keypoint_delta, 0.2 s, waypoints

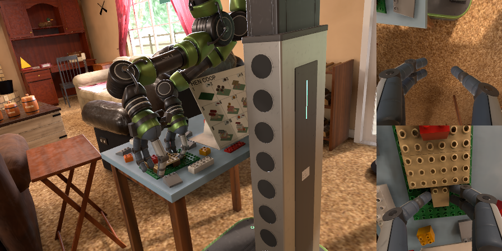R -99 434 941, -15 99 -5, -61 -6 79, 30, tips 0 -22 143, 12 25 146, -12 25 146. L -131 322 629, 0 100 0, 65 -1 -76, 42, tips 0 30 145, 12 -29 146, -12 -29 147. Base. Camera 462, -4 33 94, 99 13 0

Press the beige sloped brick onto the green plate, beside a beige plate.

R499477501501501505506502498t500501500i500500500m500500500 L500500500503500497497500504t500499499i500500499m500500500 B500500500
